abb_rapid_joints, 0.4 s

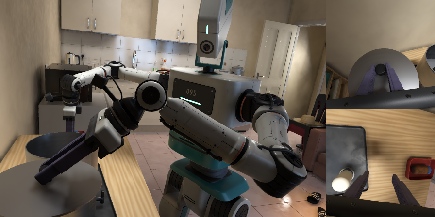R joints 101 71 -107 101 -97 94 -123, 415 -457 149, -9 -23 -97, -44 -87 24, 70. L joints 75 36 -55 92 -120 68 20, 672 119 318, 67 -37 -64, -48 -88 0, 31. Torso joints 392. Base. Camera 798 592 585, -64 -73 -25, -76 64 10
T_ROB_R: MoveAbsJ [101.2,71.0,-106.8,101.3,-96.6,94.2,-123.5], vmax, fine, tool0;
T_ROB_R: g_MoveTo 70.0;
T_ROB_L: MoveAbsJ [74.9,35.6,-55.3,91.5,-119.6,68.1,20.0], vmax, fine, tool0;
T_ROB_L: g_MoveTo 30.7;
Set_torso [392.3];
Set_base [0.0,0.0,0.0];

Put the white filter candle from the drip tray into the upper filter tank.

T_ROB_R: MoveAbsJ [101.1,67.4,-104.6,108.3,-88.4,86.1,-145.7], vmax, fine, tool0;
T_ROB_L: MoveAbsJ [74.9,35.7,-55.3,91.7,-119.6,68.2,20.1], vmax, fine, tool0;
T_ROB_L: g_MoveTo 0.5;
Set_base [-0.1,0.1,0.0];
